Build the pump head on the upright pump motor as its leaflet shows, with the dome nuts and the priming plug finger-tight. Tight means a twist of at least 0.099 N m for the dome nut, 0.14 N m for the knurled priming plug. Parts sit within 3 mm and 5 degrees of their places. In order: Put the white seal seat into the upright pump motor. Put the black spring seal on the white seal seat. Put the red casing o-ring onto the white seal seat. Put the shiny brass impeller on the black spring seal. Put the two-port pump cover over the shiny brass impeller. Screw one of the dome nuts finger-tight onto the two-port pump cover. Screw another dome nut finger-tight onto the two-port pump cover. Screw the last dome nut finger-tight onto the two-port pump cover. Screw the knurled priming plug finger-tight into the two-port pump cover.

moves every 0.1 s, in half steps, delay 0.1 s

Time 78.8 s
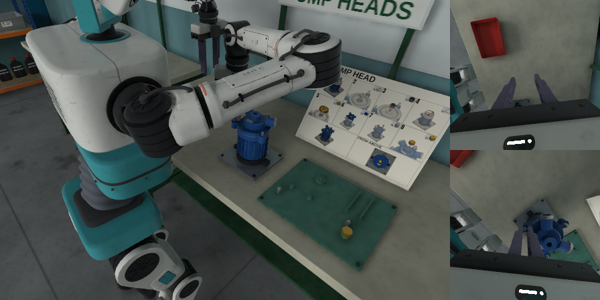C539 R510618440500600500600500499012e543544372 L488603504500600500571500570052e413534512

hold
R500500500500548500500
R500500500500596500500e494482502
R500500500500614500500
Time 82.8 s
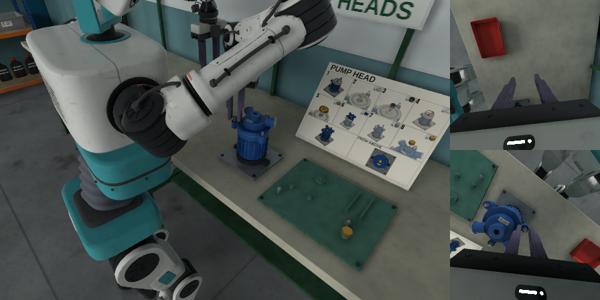C539 R510618440500600500401500511021e537528373 L488603504500600500571500570052e413534512

R500502500500384500500
R500500500500384500500
R500500500500384500500e510522499
R500500500500384500500
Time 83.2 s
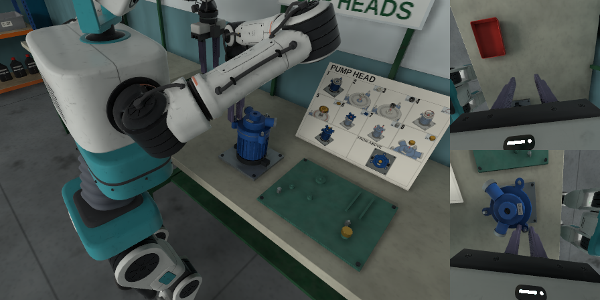C539 R510618440500600500427500431021e539533373 L488603504500600500571500570052e413534512

R500500500498384500500
R500502500498384498500
R500502500500386498500e506516500
R500500500500386500500
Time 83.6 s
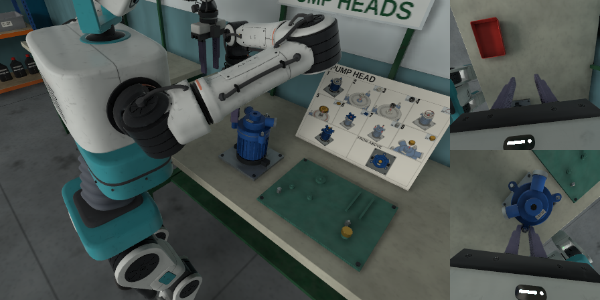C539 R510618440500600500506500400021e541538373 L488603504500600500571500570052e413534512

R500500500498384500500
R500500500500384500500e504516502
R500500500500384500500
R500500500500384500500
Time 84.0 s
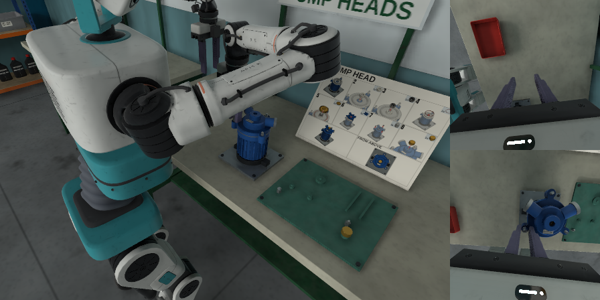C539 R510618440500600500580500440021e542542372 L488603504500600500571500570052e413534512

R500500500500392500479
R500500500500432498500
hold
hold
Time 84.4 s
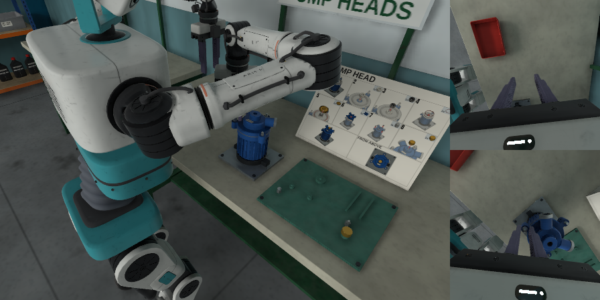C539 R510618440500600501600500499021e543544372 L488603504500600500571500570052e413534512

hold
hold
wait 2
R500500500500548500500e496486502
R500500500500596502500
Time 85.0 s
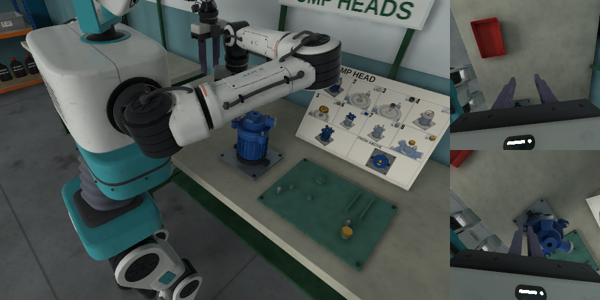C539 R510618440501600501600500494012e543543373 L488603504500600500571500570052e413534512

R500500500500614502500
R500500500500616500500e494482502
R500500500500616500500
R500500500500616500500
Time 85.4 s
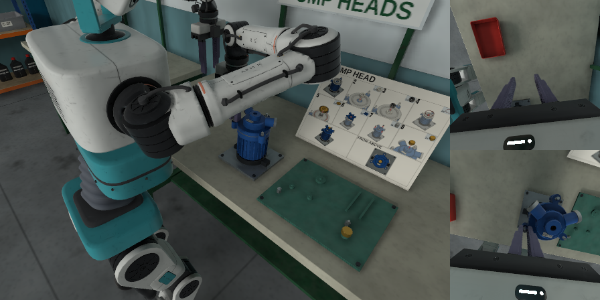C539 R510618440500600500561500421012e542540373 L488603504500600500571500570052e413534512

R502500498500616500500e494478498
R502500498502616500500
R502500498502616500500
R502500498500616500500e490476499
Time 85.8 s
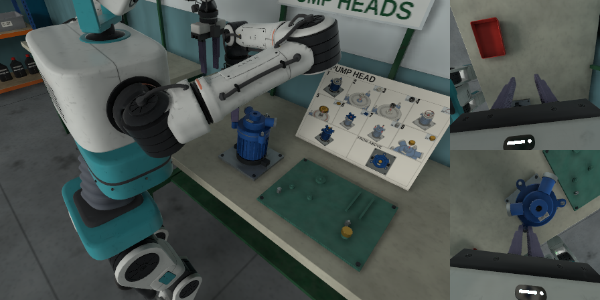C539 R510618440500600500479500402012e540536373 L488603504500600500571500570052e413534512

R502500498500616500500
R500500498500616500500
R500500498500616500500e488474501
R500500498500614500500
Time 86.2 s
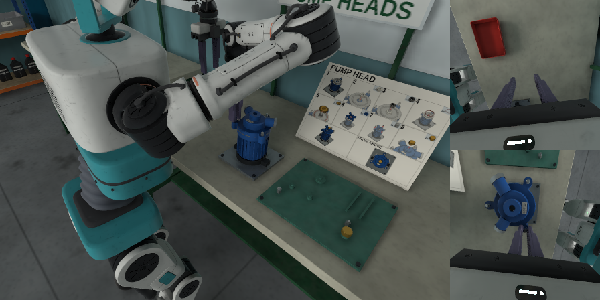C539 R510618440500600500411500454012e538530373 L488603504500600500571500570052e413534512

R500500498500614500500
R500500498500616500500e482470503
R500500498500616500500
R500500498500616500500
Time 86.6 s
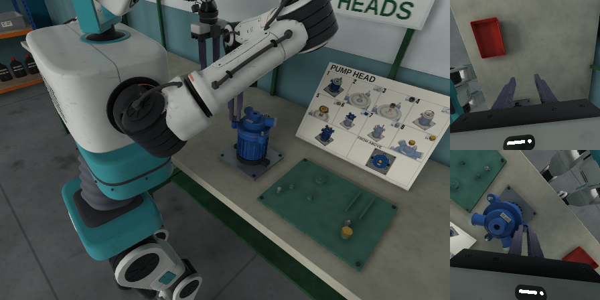C539 R510618440500600500407500538012e534524374 L488603504500600500571500570052e413534512

R500500498500616500500
R500500498500616500500e474466506
R498500498500616500500
R498500498500616500500
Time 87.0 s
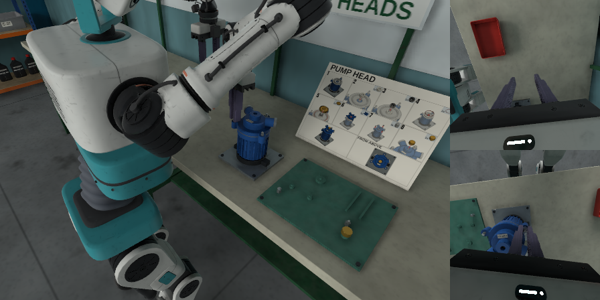C539 R510618440500600500459500591012e531519375 L488603504500600500571500570052e413534512

R498500498500614500500
R498500498500606500510
R498500500500568500509
hold
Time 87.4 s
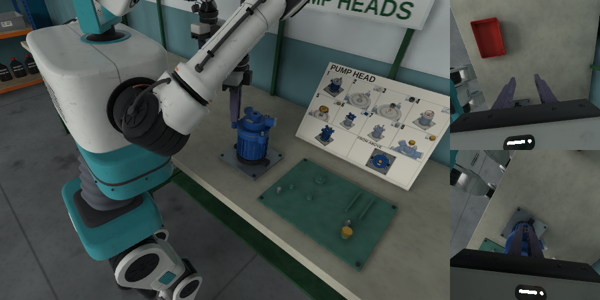C539 R510618440500600500542500591012e524513377 L488603504500600500571500570052e413534512

R502500500
R502500500500492500500
R500500500500452500500
R500500500500408500500
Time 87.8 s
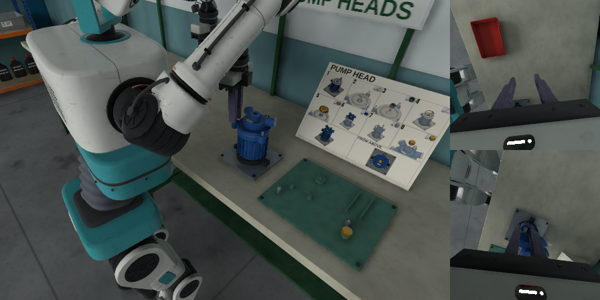C539 R510618440500600500545500589021e525513376 L488603504500600500571500570052e413534512

R500500500500388500500e529528492
R500500500500384500500
R500500500500384500500
R500502500500384500500
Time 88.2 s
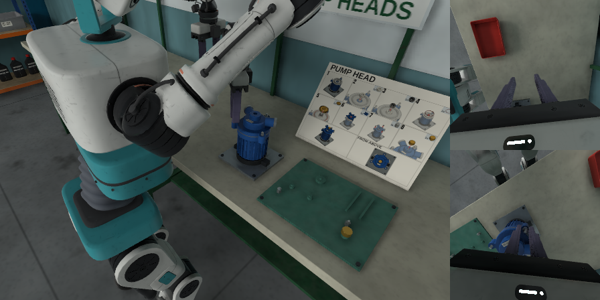C539 R510618440500600500464500593021e531520375 L488603504500600500571500570052e413534512

R500500500500384500500
R500500500500384500500e518524495
R500500500500384500500
R500500500500384498500
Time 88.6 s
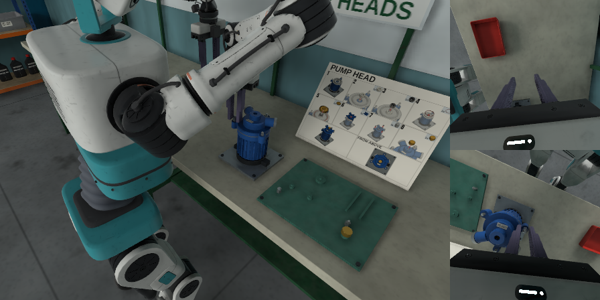C539 R510618440500600500405500533021e536526374 L488603504500600500571500570052e413534512

R500500500500386500500
R500500500500386500500
R500502500500384500500e510522499
R500502500500384500500
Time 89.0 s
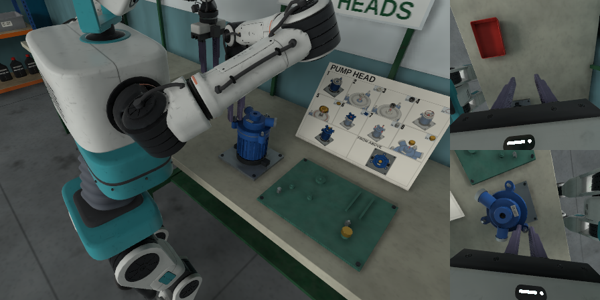C539 R510618440500600500414500449021e539532373 L488603504500600500571500570052e413534512

R500500500500384500500
R500500500498384500500
R500500500498384498500e506516502
R500500500500386500500
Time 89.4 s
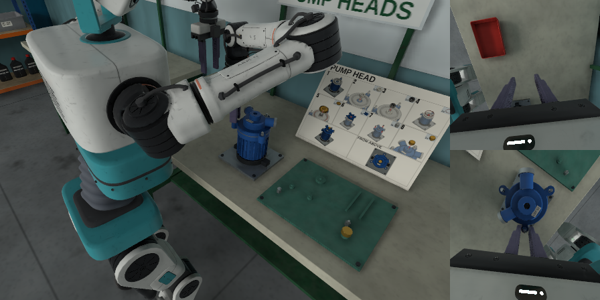C539 R510619440500600500484500401021e541537373 L488603504500600500571500570052e413534512

R500500500500386500500
R500500500500384500500e504516500
R500500500500384500500
R500500500500384498500
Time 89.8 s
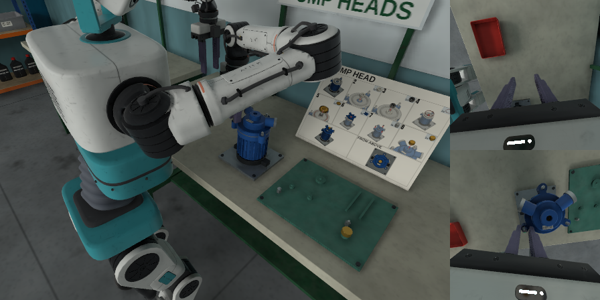C539 R510618440500600500565500424021e542541372 L488603504500600500571500570052e413534512

R500500500500384498500
R500500500498392500479e502510504
R500500500498432500500
hold
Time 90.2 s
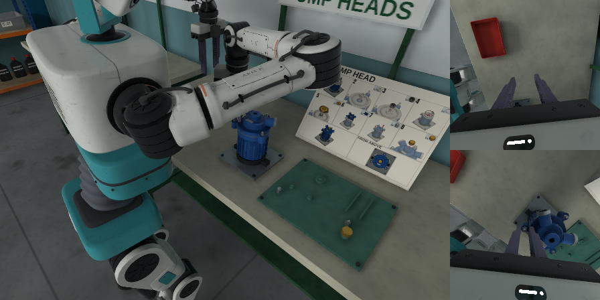C539 R510618440500600500600500495021e543544373 L488602504500600500571500570052e413534512

hold
hold
hold
R500500500500546500500
R500502500500592500500
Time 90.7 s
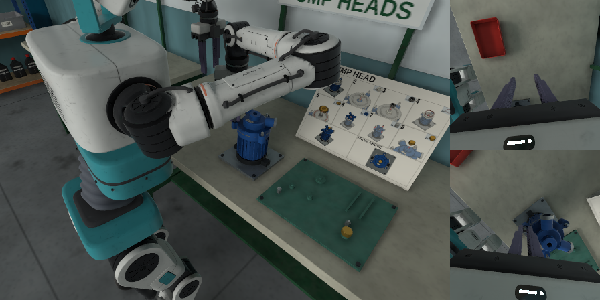C539 R510618440500600500600500495012e543543373 L488603504500600500571500570052e413534512

R500502500500608500500
R500502500500610500500e494480500
R502502500500610500500
R502502500500610500500
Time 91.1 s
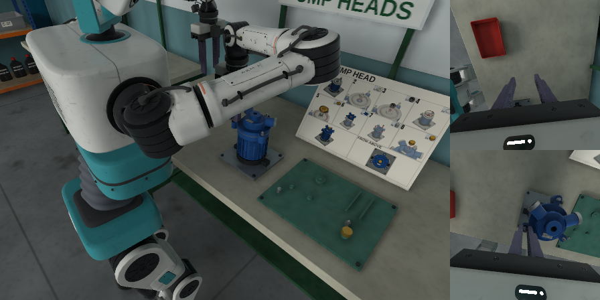C539 R510618440500600500565500424012e542540373 L488603504500600500571500570052e413534512

R502502500500610500500
R502502500502610500500e492476499
R502502498500610500500
R502502498500610500500
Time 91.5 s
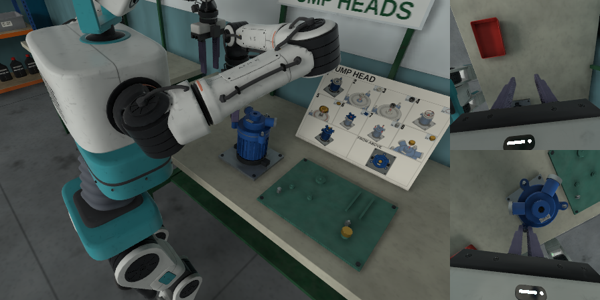C539 R510618440500600500488500401012e540536373 L488602504500600500571500570052e413534512

R502502498500610500500
R502502498500610500500
R502502498500610500500e488476503
R502502498500610500500
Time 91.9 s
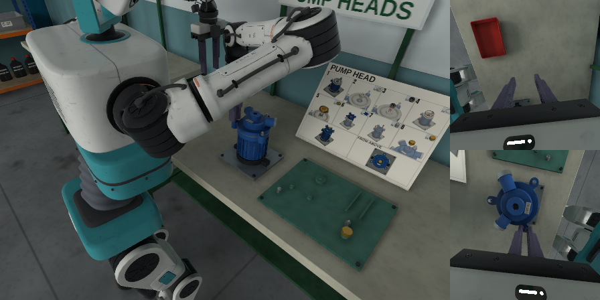C539 R510619440500600500418500442012e539532373 L488603504500600500571500570052e413534512

R500502496500610500500
R500502496500610500500
R500502496498610500500e482470505
R500502496498610500500
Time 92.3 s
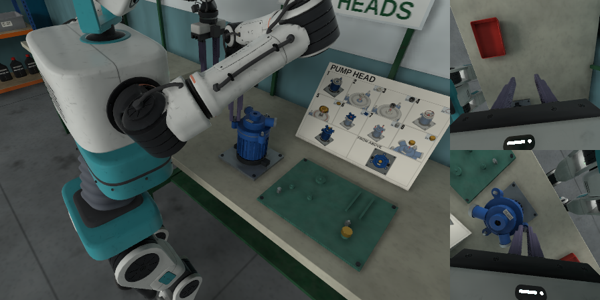C539 R510619440500600501402500521012e536526374 L488603504500600500571500570052e413534512

R500502496500610500500
R498502498500608500500
R498502498498594502500
R498500498500578502500e481476507
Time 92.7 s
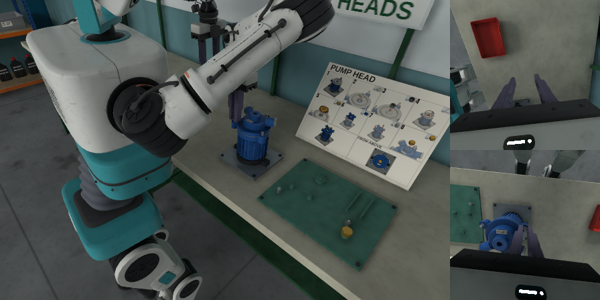C539 R510619440501600501448500585012e532521374 L488603504500600500571500570052e413534512

R498500498500570500500
R498500498500568500500
R498500498500570500500
R500500498500566500500
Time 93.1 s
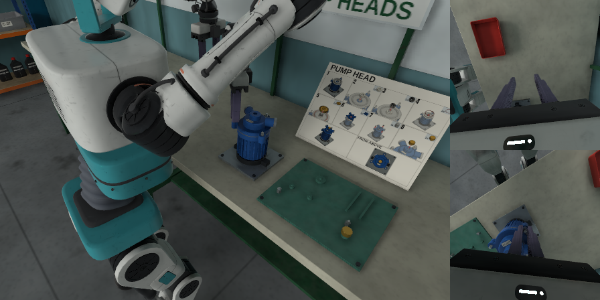C539 R510619440500600501498499600013e528516375 L488603504500600500571500570052e413534512

R500500498498542500500
hold
R500500498500502500500
hold
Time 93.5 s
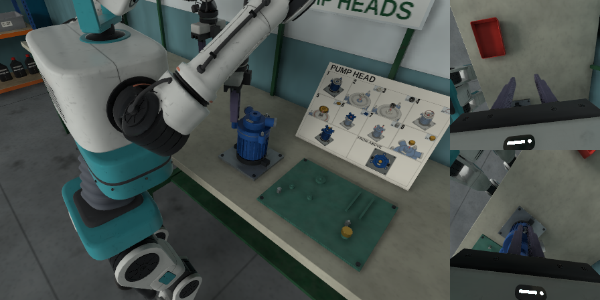C539 R510619440500600500523500597014e526515376 L488603504500600500571500570052e413534512

hold
R500500498500500500510
R500500498500500500507
hold
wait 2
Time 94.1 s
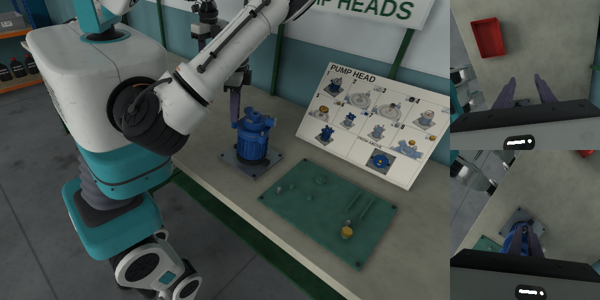C539 R510619440500600500524500597021e527515376 L488603504500600500571500570052e413534512

hold
R500496502
R500474500
R502450498500498500500
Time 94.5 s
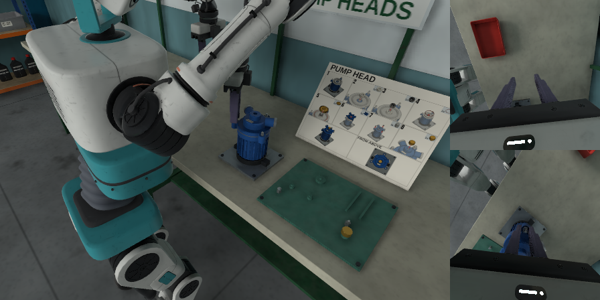C539 R510618440500600500523500597021e526514375 L488603504500600500571500570052e413534512

R511440489500494500500
R522444477498488500505
R541464459498476500500
R556488444500466500500
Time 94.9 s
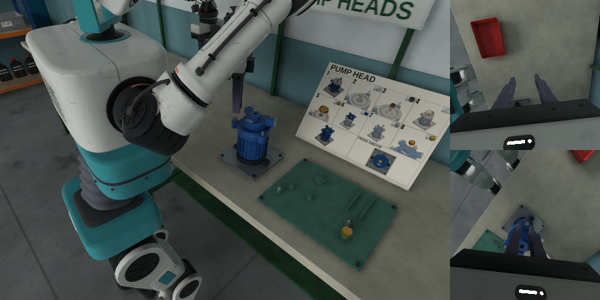C539 R513607437501600500519500598021e527511369 L488603504500600500571500570052e413534512

R567506431500454500500
R573514425498446500500
R576518423498444500500e532536418
R573522425498442500500e532548416
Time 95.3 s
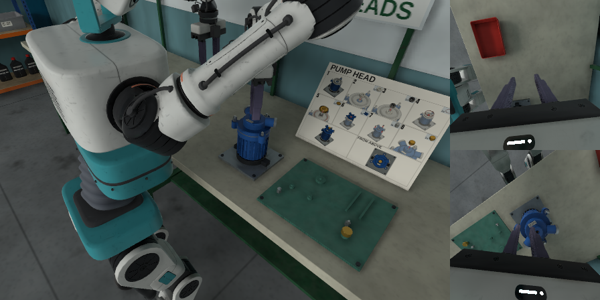C539 R529607421500600500481500598026e536518347 L488603504500600500571500570052e413534512

R571526427500440500500e530562416
R571532427500442498500e524564421
R571538427498442498500e517568425
R569540429498442498500e509564432
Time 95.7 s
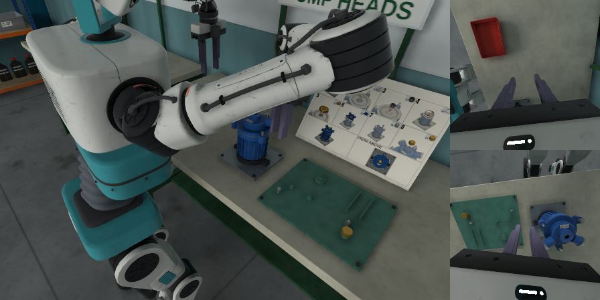C539 R544613405500600501441499581026e542533329 L488602504500600500571500570052e413534512

R569540429498442498500e500552438
R569540431498442498500e496550442
R569542431498442500500e494554445
R569542429500442500500e489546451
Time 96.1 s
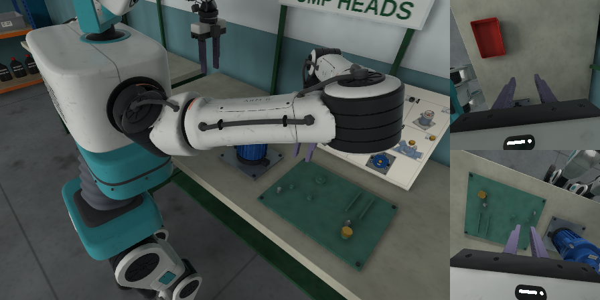C539 R559622390500600500412500548026e541545316 L488603504500600500571500570052e413534512

R569540429500442498500
R569542431498442498500
R569542431498446498500
R567544433500454498500
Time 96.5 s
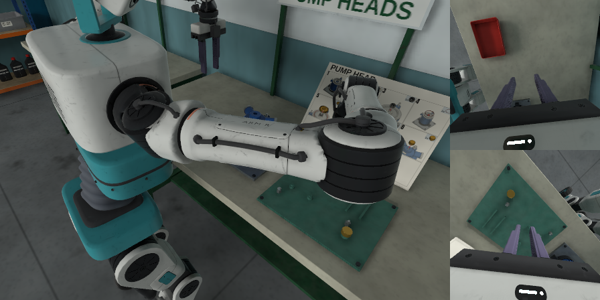C539 R574631374500600500400500507026e539552308 L488603504500600500571500570052e413534512

R556546440500470500500
R545546453498484500500
R528542474498492498500
R511534493
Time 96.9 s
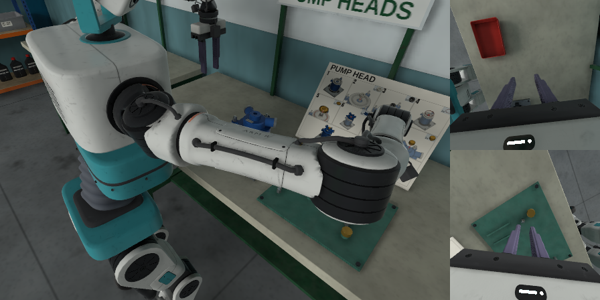C539 R585640363499600500401499488026e538555307 L488603504500600500571500570052e413534512

R502520500
R500506500
hold
hold
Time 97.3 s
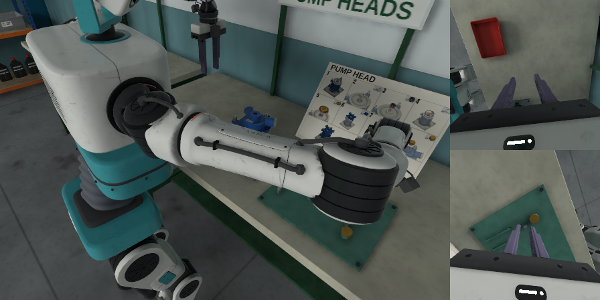C539 R586645362500600500401500486026e539556307 L488603504500600500571500570052e413534512

R500520500
R500540500
R500542500
R502530500
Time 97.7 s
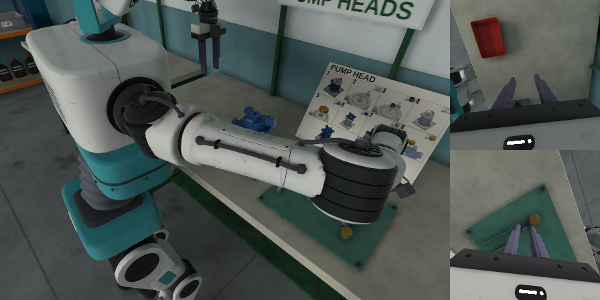C539 R586651362500600500401500486026e540557309 L488603504500600500571500570052e413534512

R500516500
hold
hold
R500500500500500500474
hold
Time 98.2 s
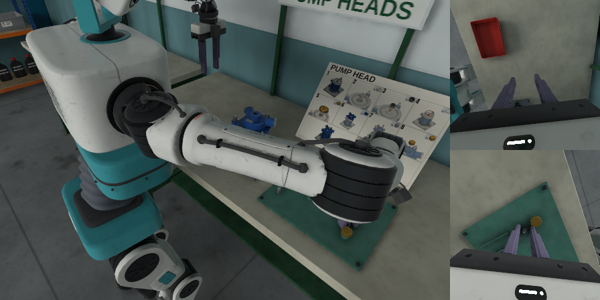C539 R586653362500600500401500486026e540558309 L488603504500600500571500570052e413534512

hold
hold
hold
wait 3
R498474506500498500500
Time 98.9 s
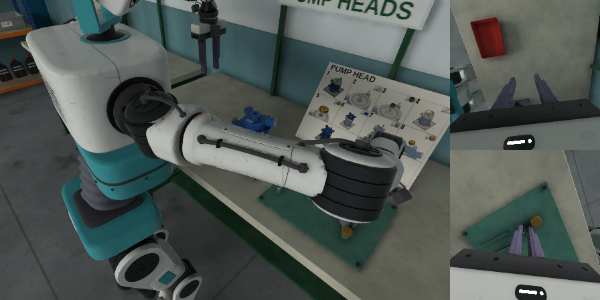C539 R586653362500600500401500486014e540558309 L488603504500600500571500570052e413534512

R491448515500492500500
R477436538500476500500
R464436562500458502500
R459444573500440502500
